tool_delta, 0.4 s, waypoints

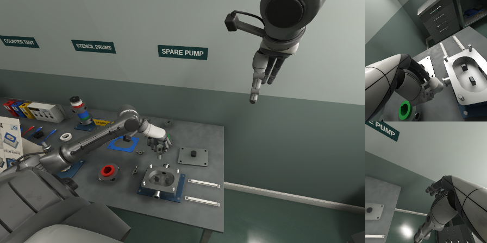R 202 211 381, 0 100 0, 52 0 85, 104, tips 9 -10 133, 25 112 135, 7 113 135, -11 113 131. L -111 596 469, 0 100 1, -100 0 -5, 22, tips 15 -31 134, 26 -69 135, 7 -69 135, -12 -46 60. Base. Head 31 41. Camera 720, 0 66 75, 100 0 0

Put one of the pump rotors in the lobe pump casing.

R500500500500500500500 L610469507501501526485t501475492i498514495m499511495r500500500 B500500500
